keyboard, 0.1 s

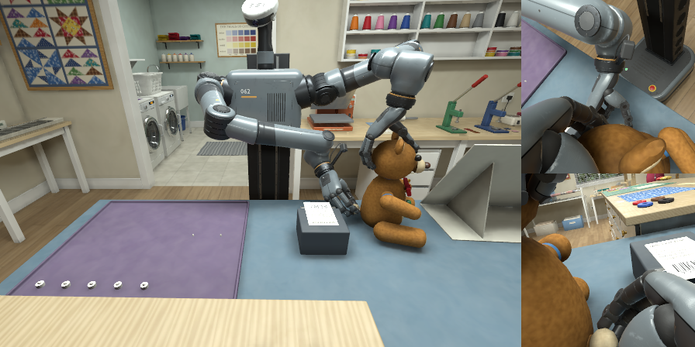R 283 431 675, 66 69 -29, -41 1 -91, 23, tips 16 26 123, 25 66 124, 6 65 124, -13 42 57. L 353 248 653, 44 89 -12, 85 -46 -27, 96, tips 19 14 121, 29 -102 124, 6 -105 124, -17 -97 122. Base. Camera 469, -1 42 91, 100 2 0

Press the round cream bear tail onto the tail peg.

R> d5 s1 x16 thumb 1 1 -1 L> x9
